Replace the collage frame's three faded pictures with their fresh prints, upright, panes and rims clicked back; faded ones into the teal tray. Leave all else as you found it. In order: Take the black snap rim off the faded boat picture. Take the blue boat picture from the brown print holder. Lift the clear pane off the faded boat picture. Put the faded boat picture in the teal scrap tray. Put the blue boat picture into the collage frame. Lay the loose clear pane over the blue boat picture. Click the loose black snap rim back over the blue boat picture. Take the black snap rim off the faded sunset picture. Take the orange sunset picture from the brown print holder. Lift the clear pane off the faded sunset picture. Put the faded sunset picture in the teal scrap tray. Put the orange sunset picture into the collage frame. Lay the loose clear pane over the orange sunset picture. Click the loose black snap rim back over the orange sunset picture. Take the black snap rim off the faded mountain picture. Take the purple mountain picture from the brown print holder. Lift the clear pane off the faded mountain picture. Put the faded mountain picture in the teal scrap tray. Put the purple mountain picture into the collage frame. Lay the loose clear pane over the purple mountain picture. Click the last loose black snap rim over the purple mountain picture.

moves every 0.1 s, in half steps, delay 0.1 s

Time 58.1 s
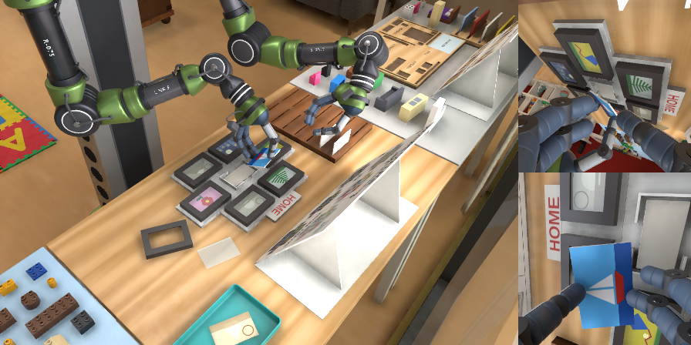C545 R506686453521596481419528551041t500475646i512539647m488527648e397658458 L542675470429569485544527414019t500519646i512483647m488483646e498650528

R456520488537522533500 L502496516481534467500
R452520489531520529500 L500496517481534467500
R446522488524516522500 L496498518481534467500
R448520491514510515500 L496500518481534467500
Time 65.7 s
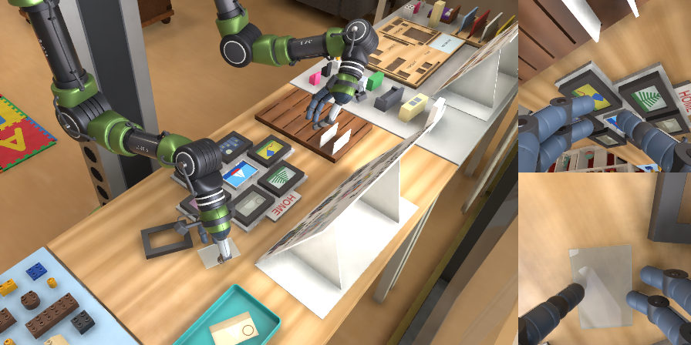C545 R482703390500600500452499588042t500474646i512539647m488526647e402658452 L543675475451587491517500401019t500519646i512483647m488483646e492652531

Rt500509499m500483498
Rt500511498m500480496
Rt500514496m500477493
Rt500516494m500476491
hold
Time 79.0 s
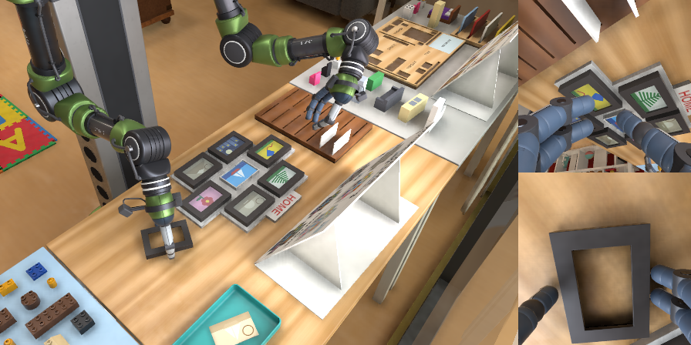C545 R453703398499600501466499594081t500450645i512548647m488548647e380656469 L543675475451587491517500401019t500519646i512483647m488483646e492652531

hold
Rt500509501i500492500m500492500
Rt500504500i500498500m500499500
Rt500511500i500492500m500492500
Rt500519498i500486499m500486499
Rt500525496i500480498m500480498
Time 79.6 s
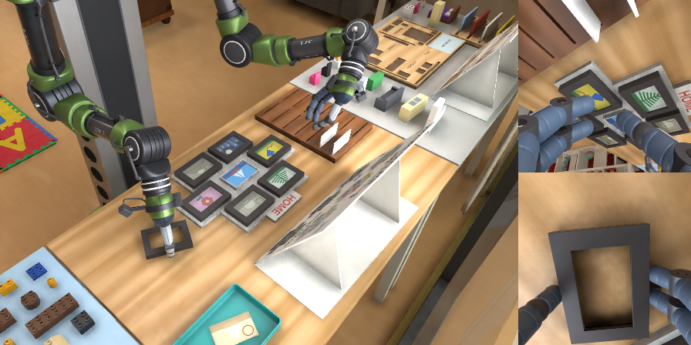C545 R453703398499600501466499594071t500457645i512545647m488544647e380656469 L543675475451587491517500401019t500519646i512483647m488483646e492652531

hold
Rt500525495i500478497m500478497
hold
R498496501
R498490501
R498482501
R498474501
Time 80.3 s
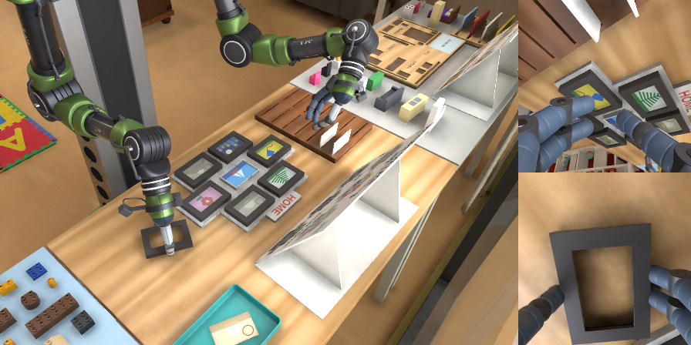C545 R453702398499600501466499594070t500457645i512544647m488544647e380656469 L543675475451587491517500401019t500519646i512483647m488483646e492652531

R500462503
R504446505500498500500
R517440522500494500500
R539444549500486500500
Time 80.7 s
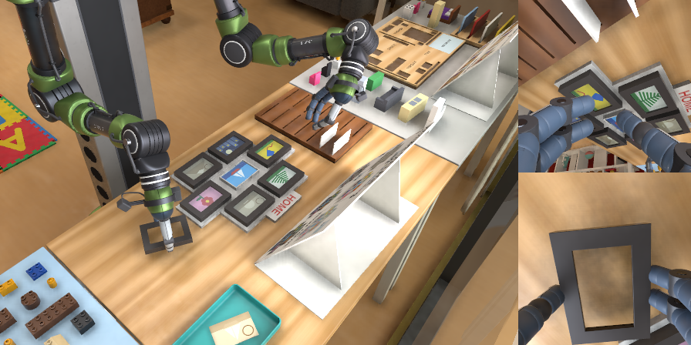C545 R453696399500600501466499594070t500457645i512544647m488544647e381657468 L543675475451587491517500401019t500519646i512483647m488483646e492652531

R560456577500478500500
R576470598500472500500
R585480611500468497500
R588490614502466499500
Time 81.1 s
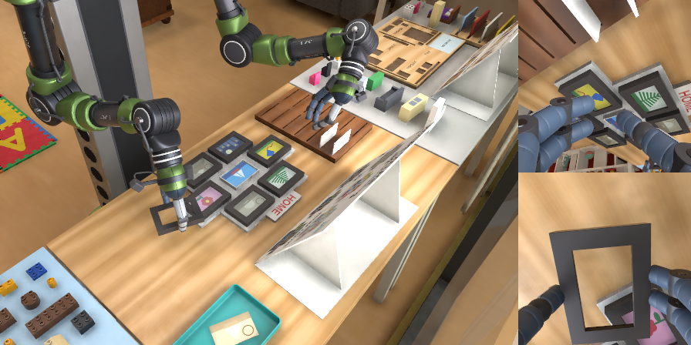C545 R462689410499600500455499589070t500457645i512544647m488544647e381657464 L543675475451587491517500401019t500519646i512483647m488483646e492652531

R592496616502466499500
R592502616502466499500
R590506615502466499500
R588512614502468499500
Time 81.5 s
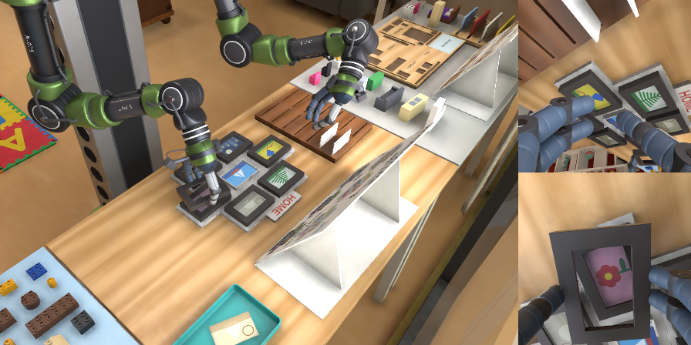C545 R476689428499600500440500580070t500457645i512544647m488544647e386658459 L543675475451587491517500401019t500519646i512483647m488483646e492652531

R582514606502470499500
R573512595502474499500
R557510577502478499500
R542508556502484499500
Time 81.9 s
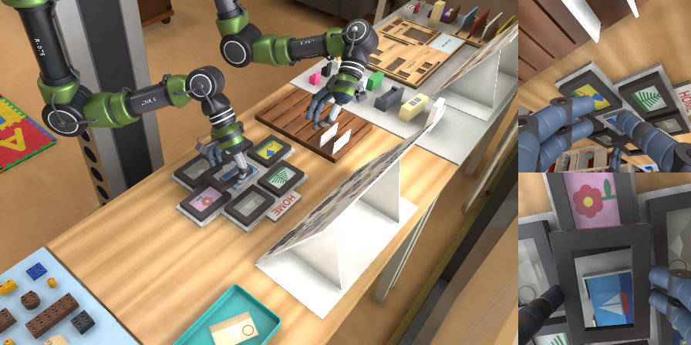C545 R489691445499600500428500569070t500457645i512544647m488544647e394658457 L543675475451587491517500401019t500519646i512483647m488483646e492652531

R526506535502490499500
R513502520502494499500
hold
hold
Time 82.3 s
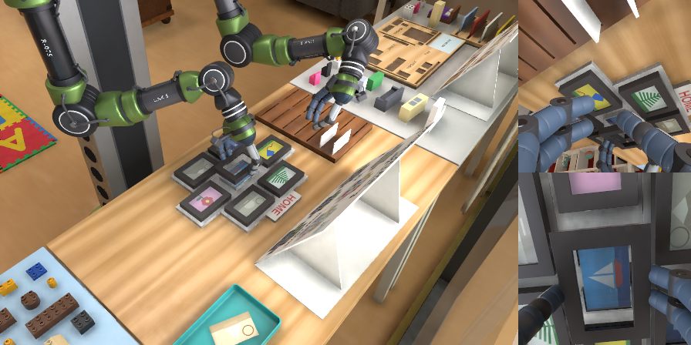C545 R494692450500600500424500565070t500457645i512544647m488544647e397658457 L543675475451587491517500401019t500519646i512483647m488483646e492652531

hold
hold
R499518498t500529494i500474496m500474496
R500534497501500502500t500540487i500465492m500465492
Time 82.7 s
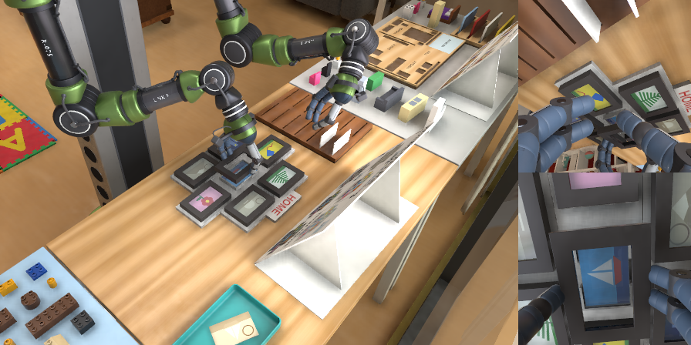C545 R494692451500600500424500564070t500458645i512544647m488544647e397658457 L543675475451587491517500401019t500519646i512483647m488483646e492652531

R500538497t500542486i500464491m500464491
R499528498t500542486i500463491m500463491
R499518498
R497516500
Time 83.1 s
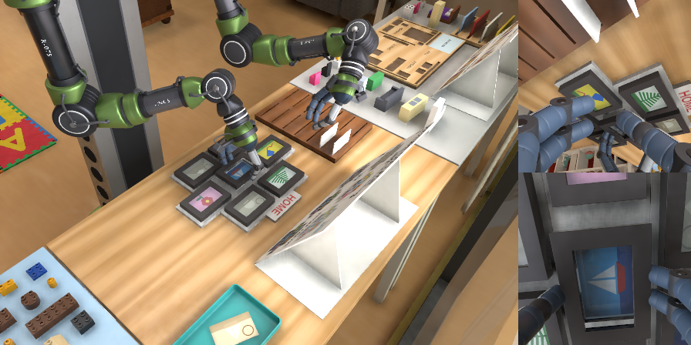C545 R494698450499600501424499564069t500458645i512544647m488544647e396658457 L543675475451587491517500401019t500519646i512483647m488483646e492652531

R497516500
R498514501
R498510501
hold
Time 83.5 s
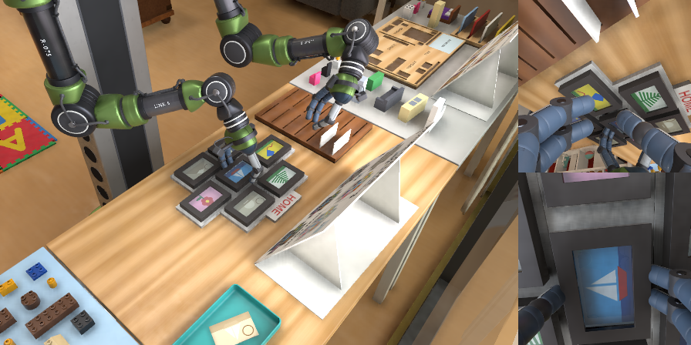C545 R494700450499600501424499564069t500458645i512544647m488544647e396658457 L543675475451587491517500401019t500519646i512483647m488483646e492652531

hold
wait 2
R497508500
R497516500
R497522500
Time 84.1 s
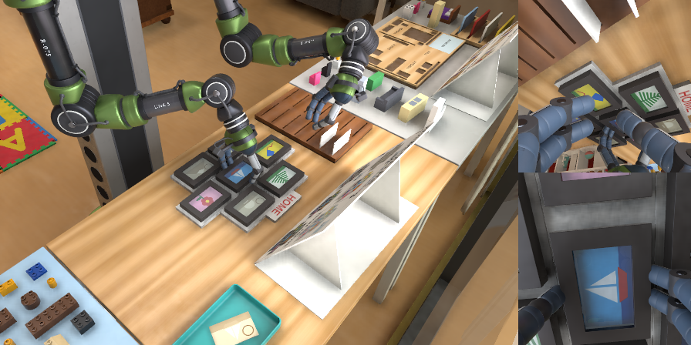C545 R494701450499600501424499564069t500458645i512544646m488544647e396658457 L543675475451587491517500401019t500519646i512483647m488483646e492652531

R497528500498500501500
hold
Rt500542486i500464493m500464493
R497516500
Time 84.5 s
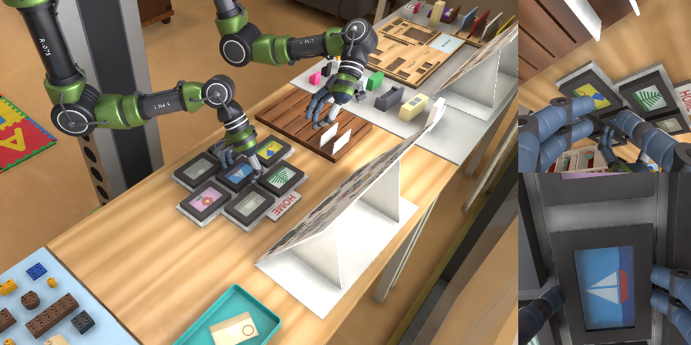C545 R494701450498600501424498564069t500459644i512545646m488545646e397658457 L543675475451587491517500401019t500519646i512483647m488483646e492652531

R496506501
R496498501
R496492501
hold
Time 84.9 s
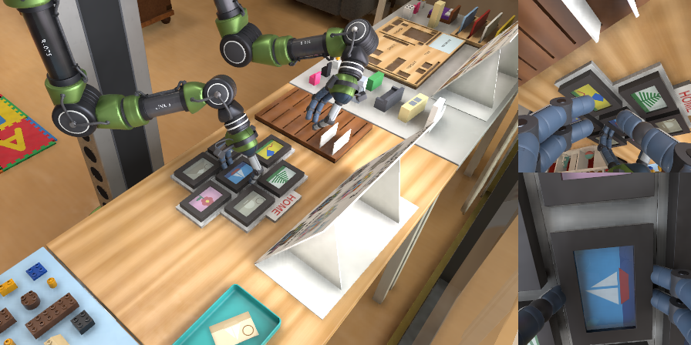C545 R494701450498600501424498564069t500459644i512545646m488545646e396658457 L543675475451587491517500401019t500519646i512483647m488483646e492652531

hold
hold
hold
Rt500522496i500481498m500481498
Rt500501500i500500501m500500501
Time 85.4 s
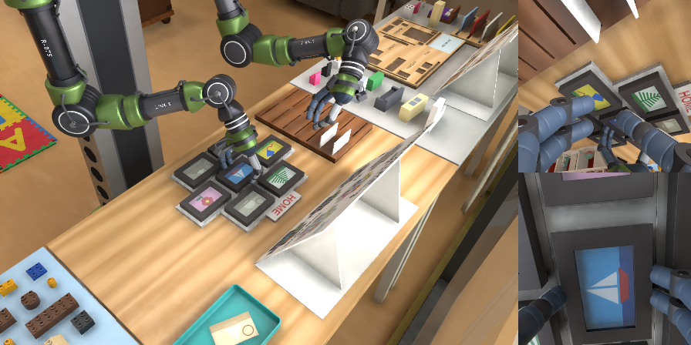C545 R494701450498600500424498564069t500459644i512545646m488545646e396658457 L543675475451587491517500401019t500519646i512483647m488483646e492652531

Rt500499500i500502500m500502500
Rt500498500i500503500m500503500
Rt500498500i500503500m500503500
hold
Ri500503500m500503500
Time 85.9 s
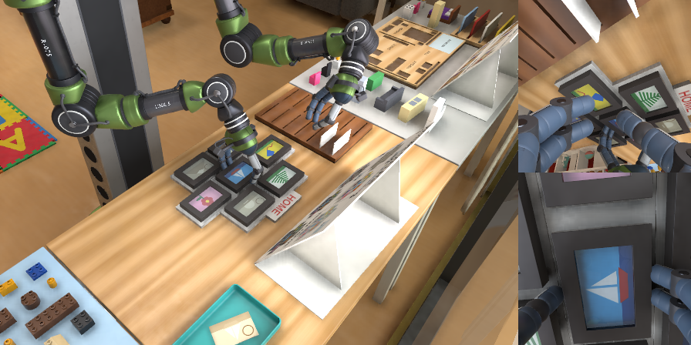C545 R494700450499600500424499565075t500455645i512548647m488547647e396658457 L543675475451587491517500401019t500519646i512483647m488483646e492652531

Ri500504500
Ri500504499m500504499
Ri500505499
R498494501
R498490501m500504499
R497482502m500504500 L493502498
R497474502i500504500m500504500 L486508491
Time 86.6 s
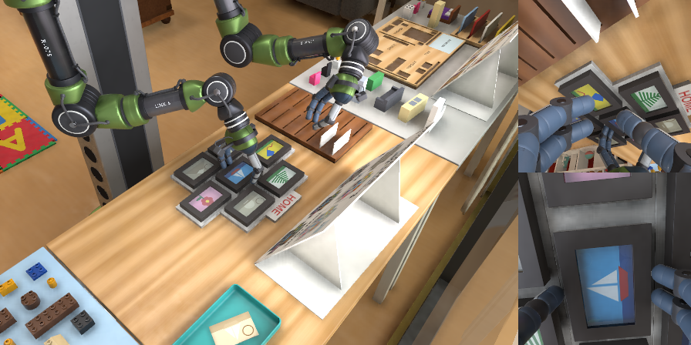C545 R494699450498600500424499565078t500455645i512550646m488550646e396658457 L543675475451587491517500401019t500519646i512483647m488483646e492652531

R499466496 L473518478
R501456484t500497500i500498500m500499500 L458528464
R502458459i500495500m500495500 L440538450
R503468428 L425546436
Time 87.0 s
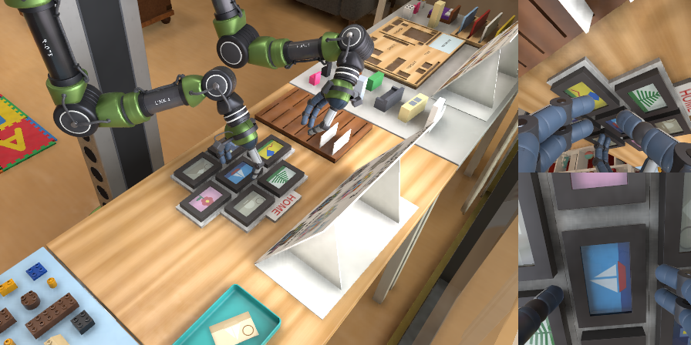C545 R494693448499600500423499564080t500453645i512550646m488550646e398658457 L538679470451587491517500401019t500519646i512483647m488483646e488653531

R505484399t500499501 L411548424
R507494382i500498500 L405544416
R507500382500500497500 L407536419
R507502392 L416524428
